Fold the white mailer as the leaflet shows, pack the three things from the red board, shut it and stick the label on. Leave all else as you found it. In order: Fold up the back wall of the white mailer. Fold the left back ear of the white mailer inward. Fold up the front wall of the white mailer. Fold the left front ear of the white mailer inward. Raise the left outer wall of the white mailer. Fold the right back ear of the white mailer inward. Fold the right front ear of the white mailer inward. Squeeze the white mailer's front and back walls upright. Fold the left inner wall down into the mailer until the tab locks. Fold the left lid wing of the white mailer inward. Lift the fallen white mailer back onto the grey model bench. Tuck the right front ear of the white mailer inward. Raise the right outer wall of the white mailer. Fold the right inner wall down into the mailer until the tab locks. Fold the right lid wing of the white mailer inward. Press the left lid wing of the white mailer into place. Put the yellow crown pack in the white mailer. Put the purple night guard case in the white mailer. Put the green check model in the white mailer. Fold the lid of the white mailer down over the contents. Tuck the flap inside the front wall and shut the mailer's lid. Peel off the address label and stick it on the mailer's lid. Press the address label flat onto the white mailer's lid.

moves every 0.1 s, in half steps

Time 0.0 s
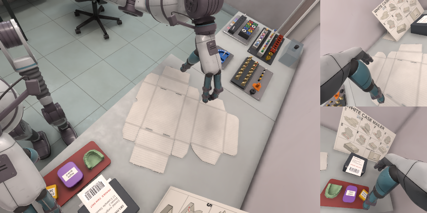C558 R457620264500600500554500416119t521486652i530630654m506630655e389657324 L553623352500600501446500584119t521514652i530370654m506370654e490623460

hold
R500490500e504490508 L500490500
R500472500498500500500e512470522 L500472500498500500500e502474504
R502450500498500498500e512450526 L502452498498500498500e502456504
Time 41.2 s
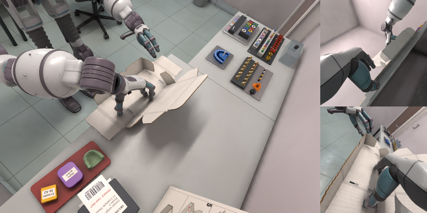C558 R502657347516598486572499569117t522490651i530624655m506630655e376637360 L519659421562535430509586550050t521477653i529407655m506407654e424654563

Ri501511496 L538502467
Ri501511496 L544502465500498500500
Ri501511496 L536496472
Ri501509497 L521476485
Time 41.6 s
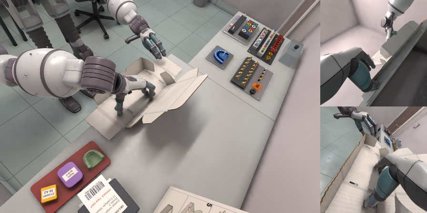C558 R503657347515598485572499569119t522489651i530631653m506630655e376637360 L527659415563534430509586550050t521477653i529407655m506407654e431656557

L509460498
Ri500502499 L503452500
Ri500495502 L502444493
Ri499494503 L501432480
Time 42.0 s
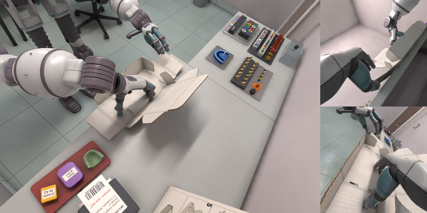C558 R503657347515598485572499569119t522488651i530635651m505630655e376637360 L528648414563535430509586550051t522478653i529407655m506407654e436654560

L498424467
Ri500496502 L486422456
Ri500497501m501502500 L474428448
L459438440
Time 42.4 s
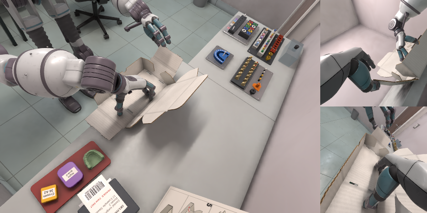C558 R503657347516598485572499569119t522488651i530631653m506629655e376637360 L525632406563535430508586551052t521478653i529407655m506407654e444654557

Ri500497501 L454450434t500498500
L450462430t500498500
Rm501503500 L449480428
Ri500496502 L451496431t500498500
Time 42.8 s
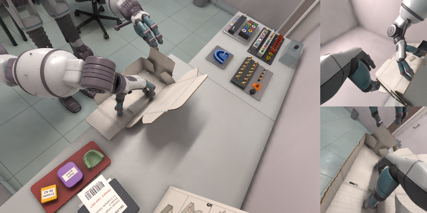C558 R503657347515598485572499569119t522488651i530631653m506629655e376637360 L515623392563535431509586551051t521478653i529407655m506407654e444657545

L458514439
L465526451
L475536461t501498500
Rm500502499 L485536473t502499500
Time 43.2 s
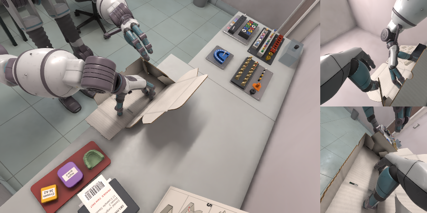C558 R503657347516598485572499569119t522488651i530629654m506631655e376637360 L507627382563534430509586550048t520475653i529407655m506407654e435661534

L490532482
L497522490t503503501
Rm500499501 L504504505t503504501
Rm500498501 L512472532t503505501
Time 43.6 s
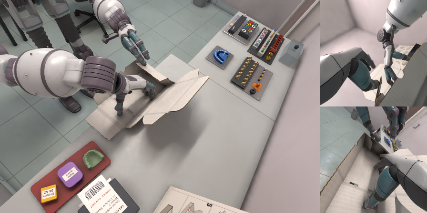C558 R503657347515598485572499569119t522488651i529629654m506632654e376637360 L505631380563534430509586550047t521474653i529407655m506407654e432661533

L514454565t502505500
Rm500498500 L504464600t502504500
Ri501498501 L497484600t501503500
Rm500498500 L496496559t500501500
